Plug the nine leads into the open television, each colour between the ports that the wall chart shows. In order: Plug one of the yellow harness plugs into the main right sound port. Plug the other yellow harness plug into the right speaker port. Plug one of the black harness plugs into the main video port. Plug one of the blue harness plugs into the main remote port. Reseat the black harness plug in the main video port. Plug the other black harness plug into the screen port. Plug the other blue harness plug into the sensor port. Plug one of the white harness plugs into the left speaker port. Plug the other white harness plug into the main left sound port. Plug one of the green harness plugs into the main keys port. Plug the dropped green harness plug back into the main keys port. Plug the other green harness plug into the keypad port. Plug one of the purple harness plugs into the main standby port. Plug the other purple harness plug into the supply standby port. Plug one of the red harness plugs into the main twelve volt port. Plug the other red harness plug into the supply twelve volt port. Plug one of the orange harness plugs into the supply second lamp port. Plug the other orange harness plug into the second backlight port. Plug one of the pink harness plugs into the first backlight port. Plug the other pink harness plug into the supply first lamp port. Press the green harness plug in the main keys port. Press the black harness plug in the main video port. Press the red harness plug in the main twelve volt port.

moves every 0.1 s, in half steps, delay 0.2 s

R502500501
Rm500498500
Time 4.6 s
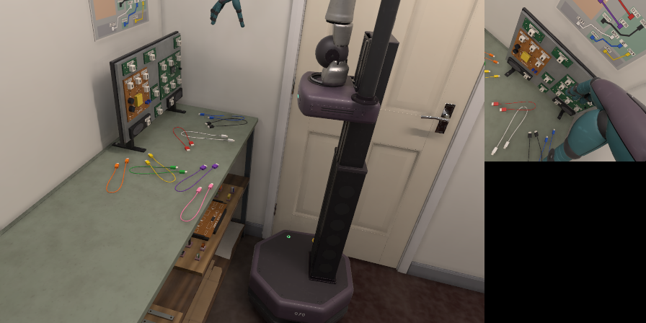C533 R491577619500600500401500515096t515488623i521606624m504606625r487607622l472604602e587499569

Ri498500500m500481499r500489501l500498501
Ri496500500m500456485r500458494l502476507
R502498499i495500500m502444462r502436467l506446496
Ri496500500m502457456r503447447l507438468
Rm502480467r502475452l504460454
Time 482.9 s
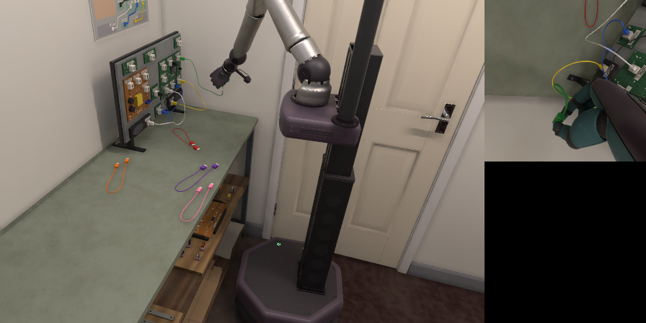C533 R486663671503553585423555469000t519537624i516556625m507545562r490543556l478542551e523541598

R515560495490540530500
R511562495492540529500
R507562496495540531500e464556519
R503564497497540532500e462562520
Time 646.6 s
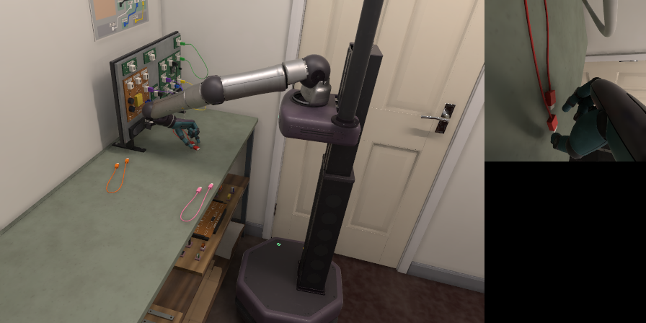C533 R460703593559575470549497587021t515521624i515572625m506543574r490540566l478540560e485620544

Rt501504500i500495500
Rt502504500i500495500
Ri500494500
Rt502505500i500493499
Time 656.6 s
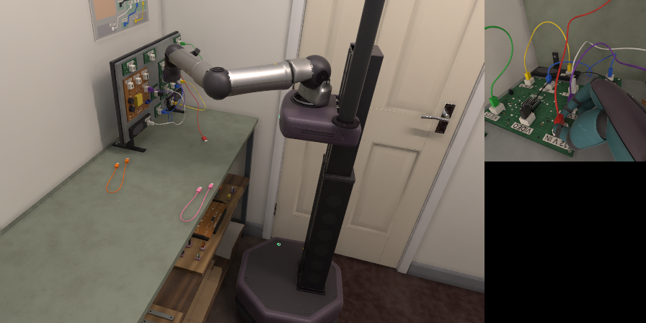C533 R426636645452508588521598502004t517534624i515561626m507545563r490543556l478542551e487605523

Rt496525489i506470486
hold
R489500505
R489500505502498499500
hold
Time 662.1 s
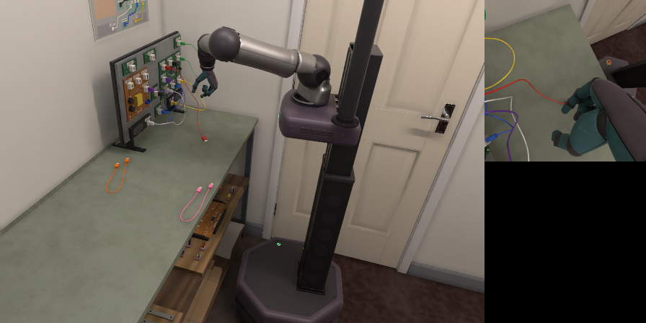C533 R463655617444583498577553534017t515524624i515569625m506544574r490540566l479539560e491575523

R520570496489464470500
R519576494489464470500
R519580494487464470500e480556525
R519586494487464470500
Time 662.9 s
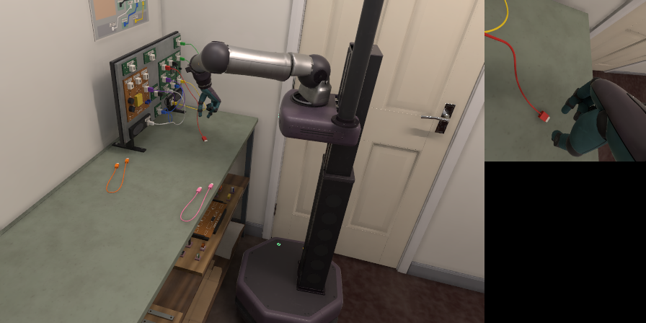C533 R470680614481593470572534560017t515524624i515569625m506544574r490540566l479539560e485591532

R511556497
R508530498
hold
R504502499500500500500
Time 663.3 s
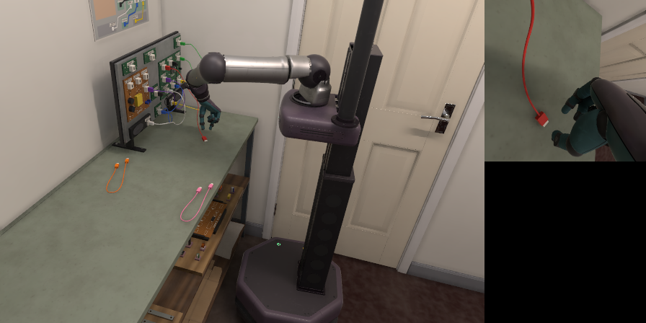C533 R473692613493593465568530567017t515524624i515569625m506544574r490540566l479539560e484597534

R502500499
hold
R498502501500502494500
R494510502501506483500
R489516503500508473500
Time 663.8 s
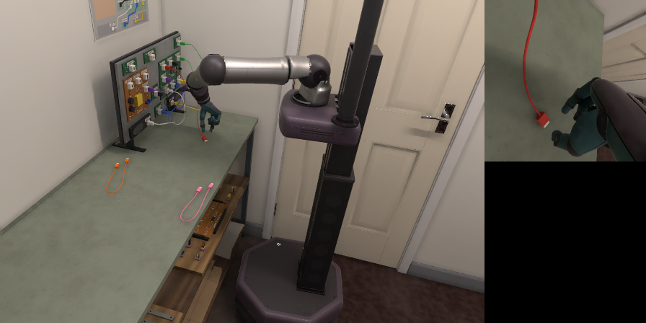C533 R473693613494593465568530567017t515524624i515569625m506544574r490540566l479539560e484598534

R486520502500512466500
R486520502500512465500
R486522502500512465500
R486522502500512465500
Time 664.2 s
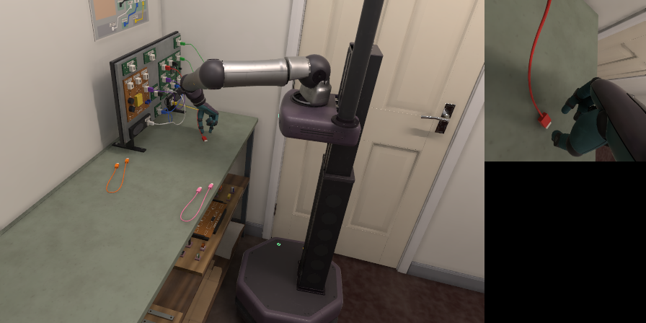C533 R471696613506593465575520564017t515524624i515569625m506544574r490540566l479539560e483606539

R486524502502512464500
R489526503502510470500
R493528506501506481500
R495526506t500504500i500496500
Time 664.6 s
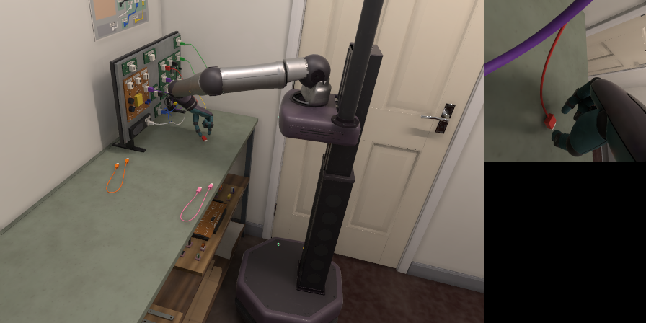C533 R469699613522591464581503559017t515524624i515569625m506544574r490540566l479539560e483615548

R499518504
Rt500504500i500495500
Rt500504500i500495500
Rt500504500i500495500
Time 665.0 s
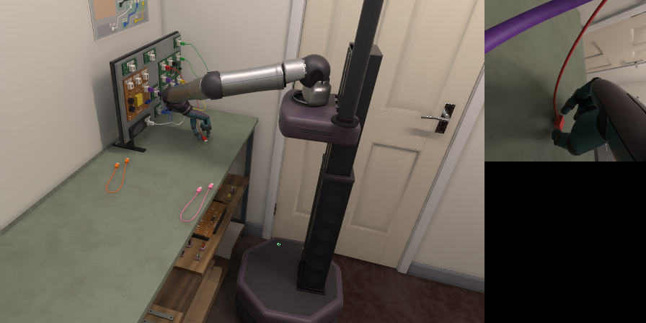C533 R469703614527589464582498557013t515527624i516566625m506544574r490540566l479539560e484618552

Ri500495500
Rt500503500i500495500
Rt500501499i500498499
R502494501t500506498i501494498m500500499r500500499l500500499
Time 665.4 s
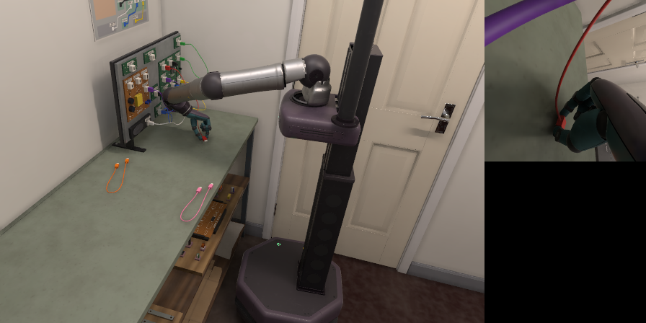C533 R469703614527589464582499557007t515531624i516562626m506544574r490540566l479539560e484618552

R502488501t501511497i502490496m500500497r500500497l500500497
R502476499t501512497i502489497l501500497
R502464499m500500497r500500497
R502462499m500500497r500500497l501501497
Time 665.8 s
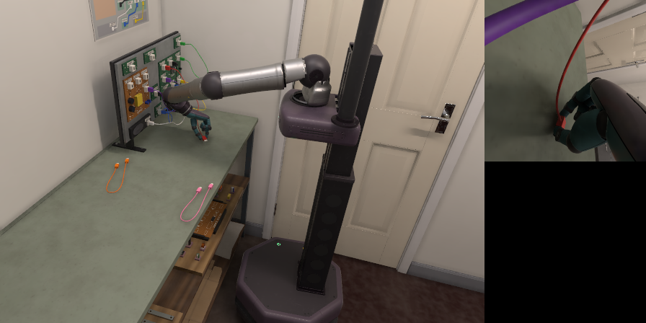C533 R468702614527589464582499557006t515531624i516560625m506544572r490540564l479539558e484617552

Ri501489496m500500497
R502486501m500500497r500500497
Rm500500497r500500497l500500498
hold
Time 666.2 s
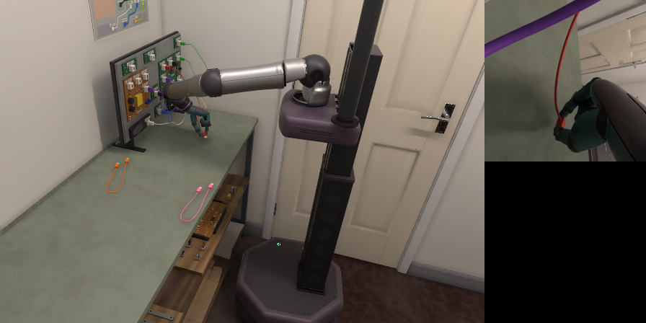C533 R468697614526589464582499557005t515532624i516560625m506544569r490540561l479540555e483614550

Rm500500497r500501497l500500498
R502496501t501514496i502487496m500500497l500501498
R501478504499502504500t502523492i504479491l500501499
R504456507497504511500t503525490i505476489m500500498r499501499l500501499
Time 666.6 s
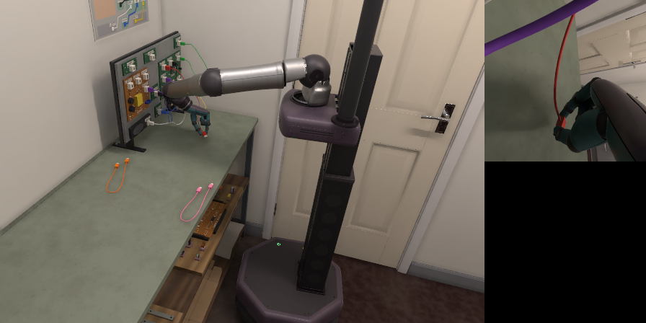C533 R468697614527589464582499557005t515532624i516559625m506545565r490541557l479540552e483614550

R511436517497506524500t503526490i504475489l500501499
R522428525496510537500r499502499
R529428529496512543500i505475489e496416480
R532430530495516547500
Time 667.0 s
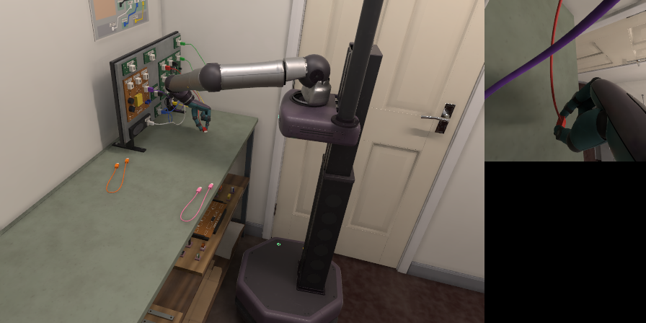C533 R469689616516591462583508554004t515533624i517559625m506545563r490542556l478542551e482606548

R531436528497516547500
R529438527499518546500
R526442524501520544500
R523444520501522544500
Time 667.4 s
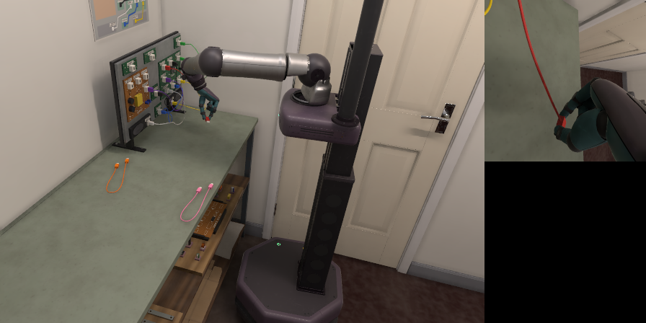C533 R473679620488591460583531547004t515533624i516559625m506545563r490543556l478542551e483592547

R520448517502524543500
R517452516502526543500
R512454513502528541500
R510454512504530541500
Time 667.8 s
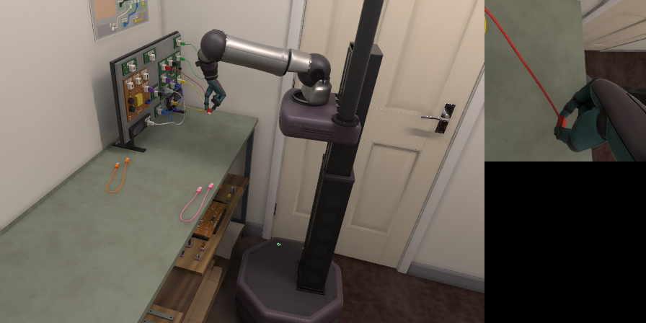C533 R475670624462585464578551537004t515533624i516559625m506545563r490543556l478542551e484579548

R507456508503532539500
R506458505503532539500e521448494
R502460501505532536500
R499462498505534536500
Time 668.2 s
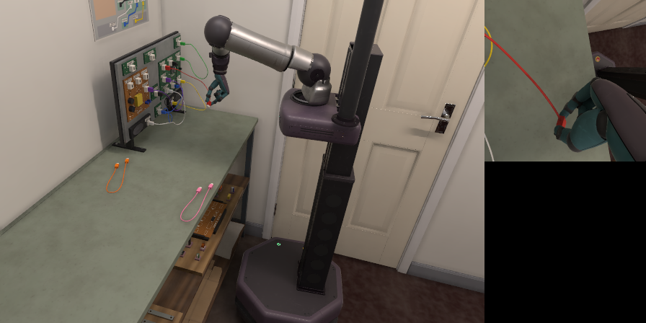C533 R475662625438574474570567525004t515533624i516559625m506545563r490543556l478542551e488569549

R495462497505536536500t505526490m500501499
R490466495504536534500
R488466493504538534500
R484468490505538532500
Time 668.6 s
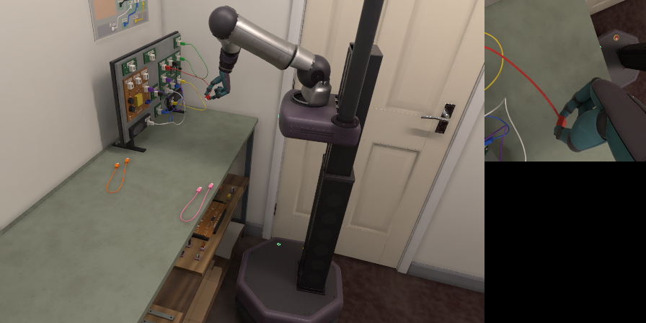C533 R473656626421561490559579514005t516533624i516559625m506545563r490543556l478542551e491562546

R480468487505540530500
R476470484505540530500
R471470481504540528500
R467472479504542528500
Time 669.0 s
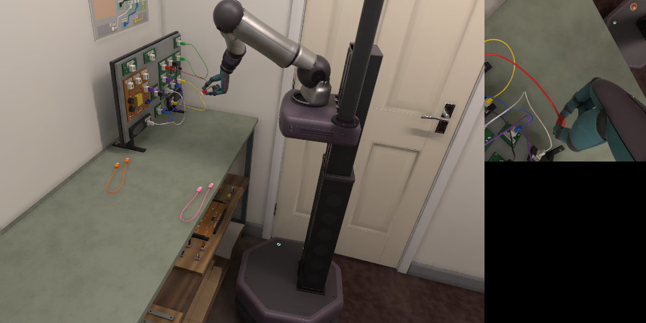C533 R469650625412546510547588505005t516533624i516559625m506545562r490543556l478542551e495556540

R462474476504542526500
R458474473506544525500
R451476469505544524500
R446476466505544524500
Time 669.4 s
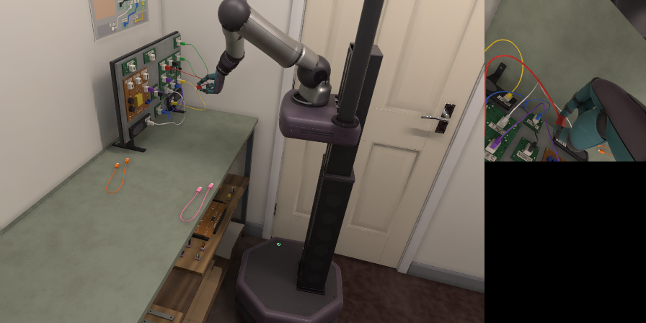C533 R463646622411532532533594498005t516533624i516559625m506545562r490543556l478542551e499553530

R439476464505544524500t502526490
R432478462504544522500
R425480458504546522500
R415482454504546520500
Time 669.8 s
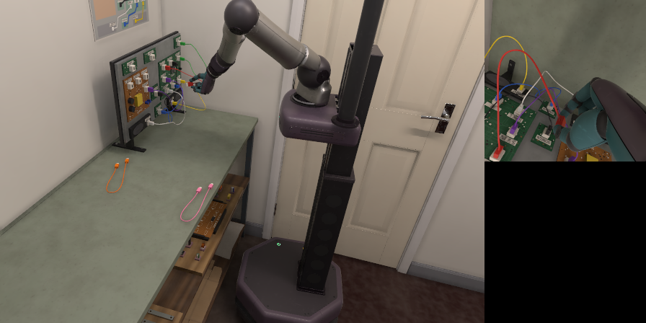C533 R453642617418520554520598494005t516533624i516559625m506545562r490543556l478542551e504553519

R410484452506544519500
R407484453505542517500
R396482452507540517500
R391478455506536515500
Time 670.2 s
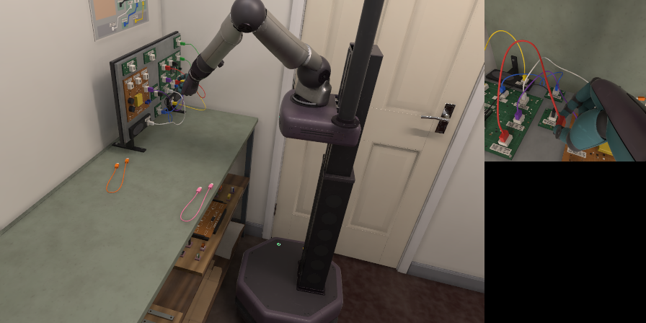C533 R439639610432511573509599493005t516533624i516559625m506545562r490543556l478542551e508548519

R396476466503528511500
R415476480502518506500
R446482493
R473488500
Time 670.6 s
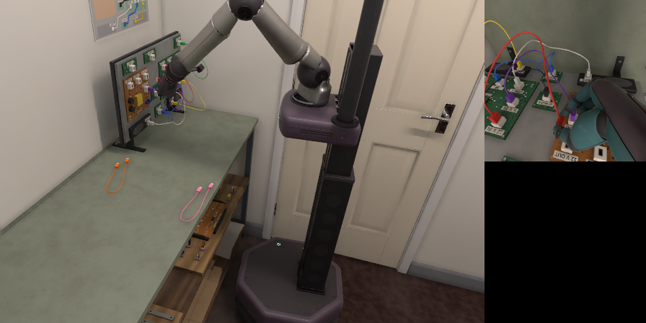C533 R423636605445505584501600495005t516533624i516559625m506545562r490543556l478542551e505545532

hold
hold
hold
R499500504506500500500
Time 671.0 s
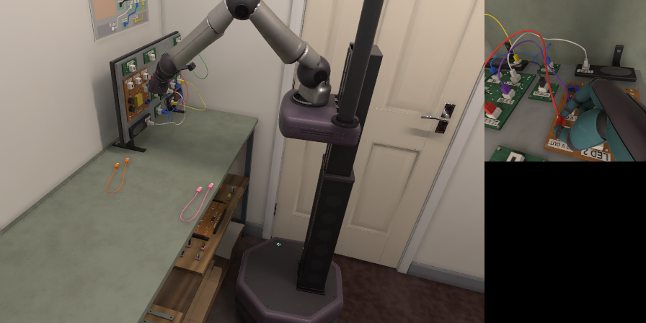C533 R419634604447504584500600495005t516533624i516559625m506545562r490543556l478542551e504545534

R495500506510500499500
R493500504510500499500
R490498503
R493498504
R495498506502500499500
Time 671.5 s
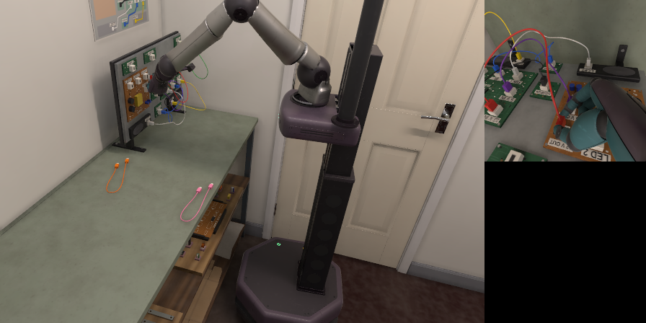C533 R418634605447501585501600500005t516533624i516559625m506545562r490543556l478542551e503548532

R495498506501500498500t501526490
R493498504501500496500
R491496505502500493500
R489496505
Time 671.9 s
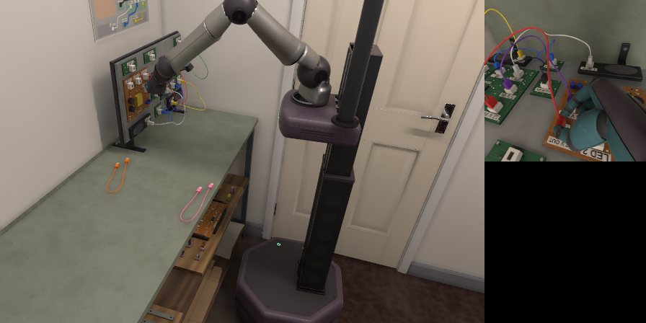C533 R417634605447500585502600501005t516533624i516559625m506545562r490543556l478542551e502548533

R487498506503500495500
R485498505501500496500
hold
hold
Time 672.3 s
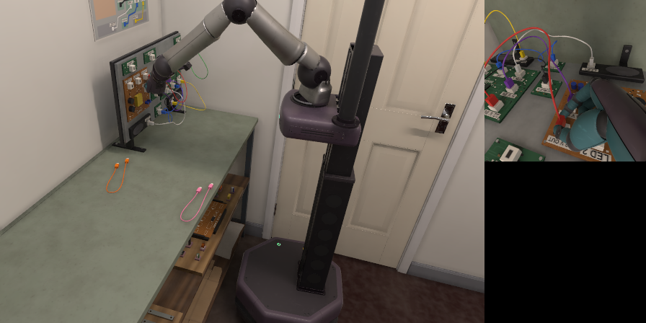C533 R416634605447501585505600502005t517533624i516559625m506545562r490543556l478542551e501549535

R491498505500498500500
hold
hold
hold
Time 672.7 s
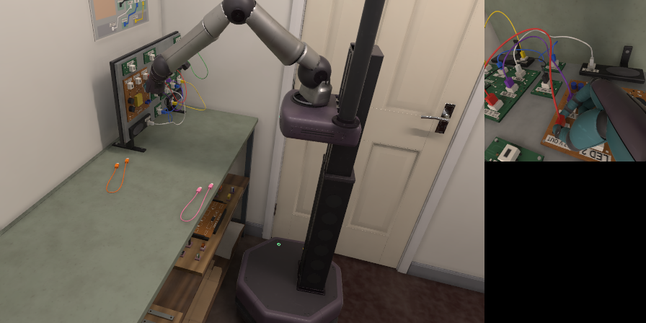C533 R416634605447502585507600502004t518533624i516559625m506545562r490543556l478542551e501549536

R491496505499500498500t498525489
hold
R489496505499500498500
R487496506
hold
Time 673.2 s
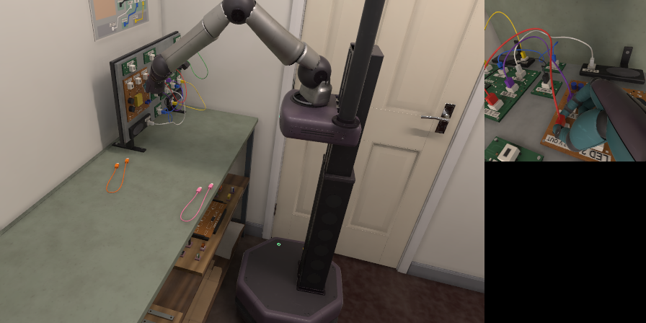C533 R415634605448502585508600502004t518533624i516560625m506545562r490543556l478542551e500549536

R485498506
hold
R489498505
hold
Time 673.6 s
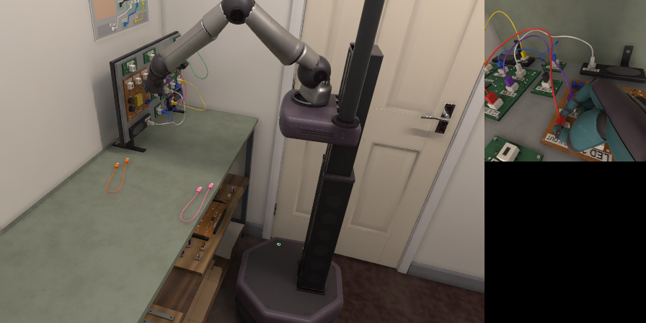C533 R414634606448503585508600502004t517533623i516559625m506545562r490543556l478542551e500549537

hold
R489498505500498500500
Rt498525490i505474488
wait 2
R497498503
R505498503
hold
Rt498519493i504480492
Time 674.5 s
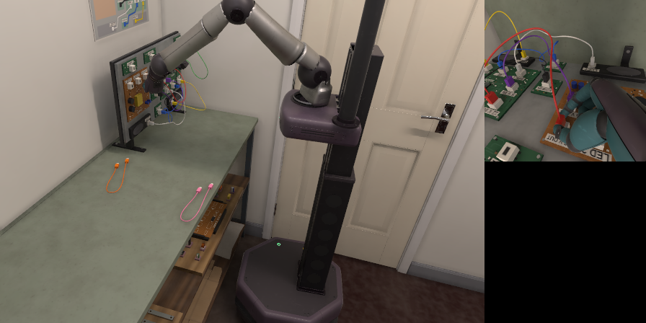C533 R415634606448503585508600502004t517533623i516560625m506546562r490543556l478542551e500549537

Rt499507498i501493498
R501498502t500499500i499501500
R501498504t500497500i497503500
Rt500495500i499505500
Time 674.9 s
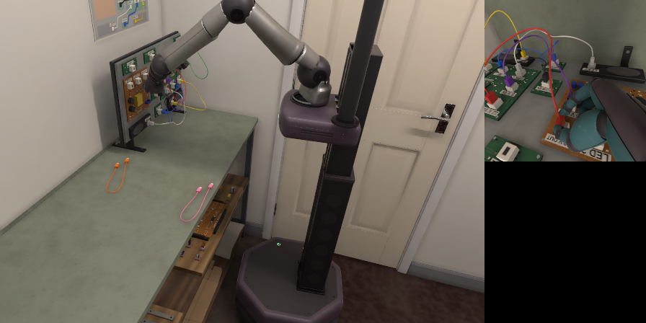C533 R415634605447503585508600502006t517532624i518560626m506545562r490543556l478542551e500549537

Rt499492500i499508499m500499505r500499502l500498504
R504500501t499494500m500498507r500498506l500499503
R509498495t499497501i499504500m500497506r500499504l501498506
R513498488m500499505r500499503l501499504
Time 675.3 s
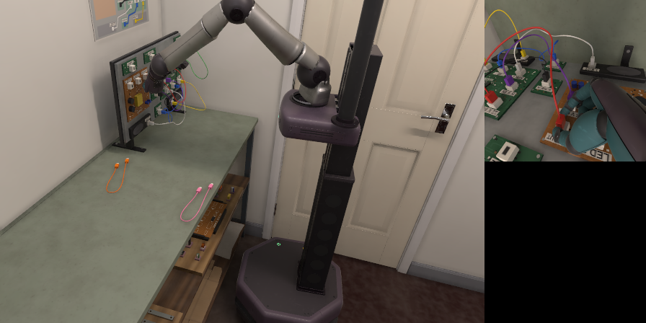C533 R414634606447503585508600502015t516526624i516567625m506545565r490542557l478540553e500549537

R525498472m500501504r500500502l500500503
R535498458m500501504l500500502
R544496445r500500502
R546496445m500500502r500500502
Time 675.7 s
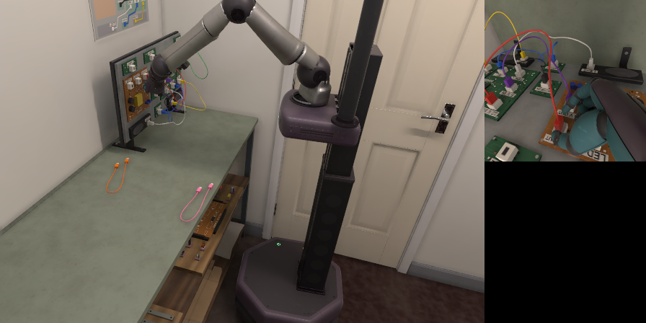C533 R416634603447503585508600502017t516524625i515570626m506543571r490541562l478540557e502547534

R536498460r500500502l501500501
R521498479m500500501r500500502l501500501
hold
hold
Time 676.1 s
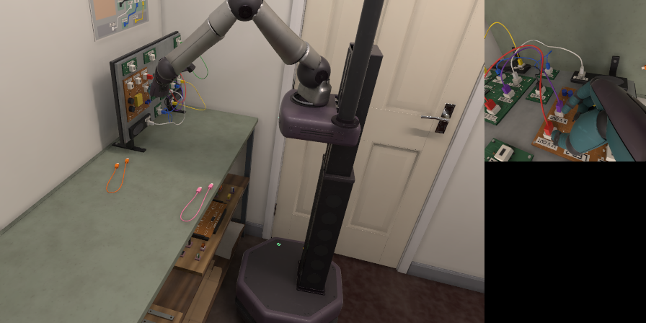C533 R423634594447503585508600502017t516524625i515570626m506543574r490541564l478539559e506545529

Rr500499501
hold
R507502488499502502500t499504499i500496499
R513508465497506505500t500511498i501490498m500500498r500500498l500500499
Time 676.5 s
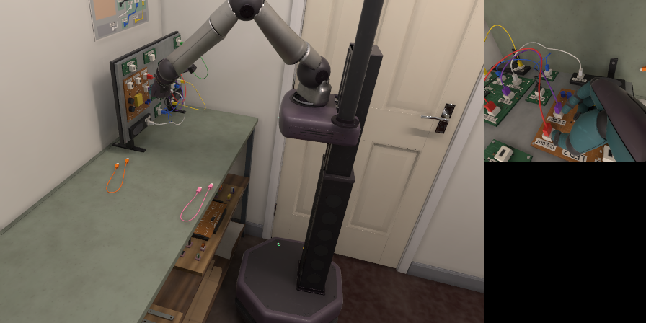C533 R423634594447503585508600502017t516524625i515570626m506543574r490540566l479539559e506545529

R518514434491510513500t500505499i501496499m500501500r500501500l500499500
R520514406486516523500t501510498i501491498m500500498r500501498l500500498
R516514393480522531500t499495501i499504501m500500502r500500501l500500501
R511514390477526534500
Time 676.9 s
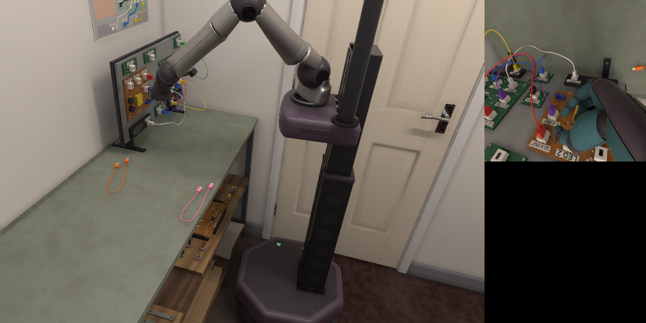C533 R425635586451503587502600498006t515532623i516563624m506544573r490540565l478539559e508545524

R504516394475526537500t499493501
R499518400474526537500
R495518407474526537500
R493520412473526535500
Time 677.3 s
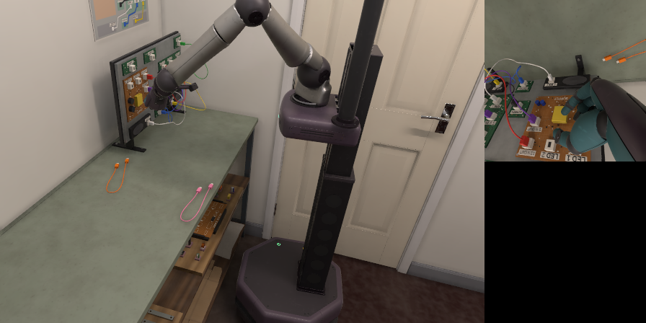C533 R426638568463506593482597486013t515527624i515566625m506543575r490540566l478539560e511547516

R489522420473524535500
R487524427473524535500
R482526434473524535500
R480528441471524536500
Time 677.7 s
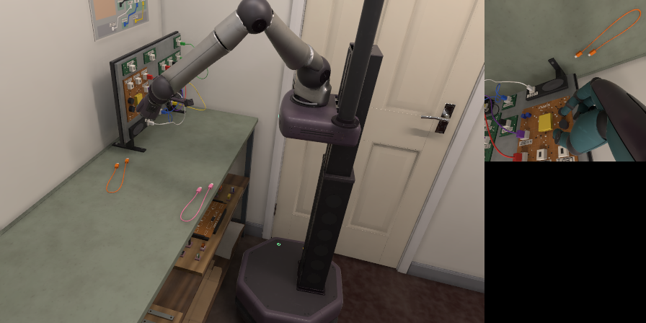C533 R425642555475514596460589477013t515527624i515567625m506543575r490540566l478539560e512550510

R478530446471524536500
R476534453471524536500
R471536459470522534500
R471538465469522534500
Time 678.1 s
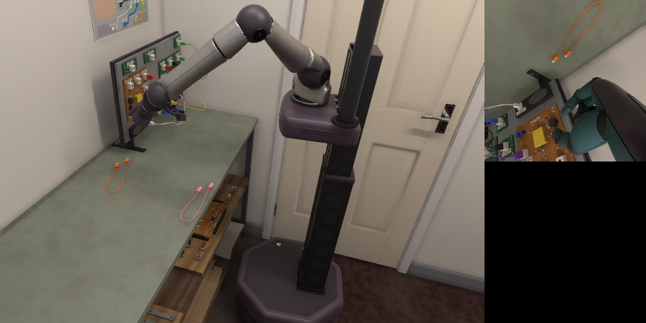C533 R421648545484525596440575471013t515527624i515567625m506543575r490540566l478539560e512556505

R469540472469522534500
R467544479468522533500
R462548486468522533500
R460550493465520531500
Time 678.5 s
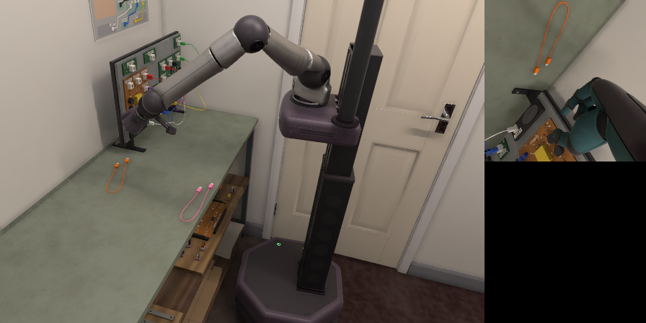C533 R416655540490539592424556468013t515527624i515567625m506543575r490540566l478539560e510562502

R458552498465520531500
R457554504464520532500
R455558509463520530500
R453564518463520530500
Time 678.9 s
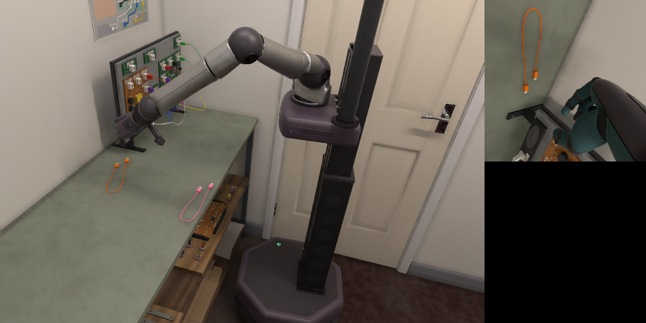C533 R409664538493554584412536469013t515527624i515567625m506543575r490540566l478539560e506570501

R449566526462520528500
R447572531460518528500
R444574537460518527500
R444580542460518527500
